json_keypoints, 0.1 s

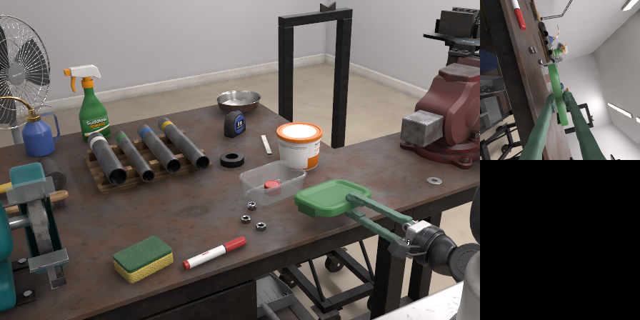R 492 -129 62, 98 18 1, 1 -7 100, 14. Camera -186 434 593, 81 -38 -44, -44 -90 -4
{"arm": {"points": [373.6, -149.9, 61.1, 491.6, -127.4, 45.2, 491.8, -129.9, 78.9]}}

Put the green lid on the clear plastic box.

{"arm": {"points": [402.9, -136.7, 74.9, 521.4, -115.6, 63.2, 520.9, -117.4, 93.3]}}
